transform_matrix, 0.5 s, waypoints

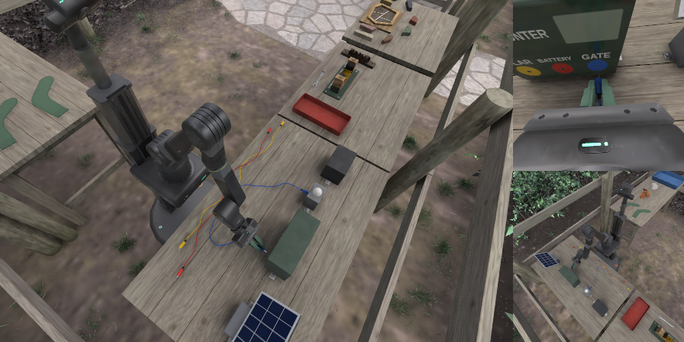R 591 -78 58, 74 0 -67, 1 -100 1, 12. Base. Camera 667 -315 1087, -24 44 -86, 83 56 5
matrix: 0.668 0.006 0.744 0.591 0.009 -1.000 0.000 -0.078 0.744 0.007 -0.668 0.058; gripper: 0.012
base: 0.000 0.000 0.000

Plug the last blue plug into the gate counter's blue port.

matrix: 0.667 0.004 0.745 0.595 0.008 -1.000 -0.002 -0.079 0.745 0.007 -0.667 0.057; gripper: 0.000
